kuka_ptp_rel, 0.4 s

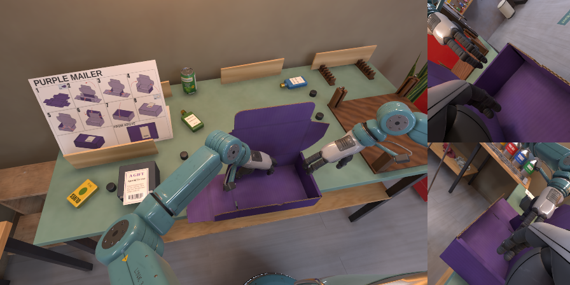R joints 49 46 -56 106 83 -66 -44, 419 -141 912, 3 0 -100, 3 100 0, 84, tips 15 -3 124, 21 96 125, 4 97 125. L joints 52 32 -62 97 71 -62 -41, 456 65 885, 13 1 -99, -2 100 1, 84, tips 15 3 124, 21 -96 126, 4 -96 125. Torso joints 349. Base. Camera 143 228 1517, 59 -8 -81, -18 -98 -4

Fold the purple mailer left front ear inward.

R: PTP_REL {A1 0.05, A2 -0.04, A3 0.02, A4 0.04, A5 -0.01, A6 -0.06, A7 0.10}
R: GRIP(83.9)
R: SET_middle({middle_x -0.3, middle_y -1.2, middle_z 0.0})
L: PTP_REL {A1 -2.33, A2 5.47, A3 3.09, A4 9.64, A5 -6.62, A6 -1.01, A7 20.12}
L: GRIP(84.2)
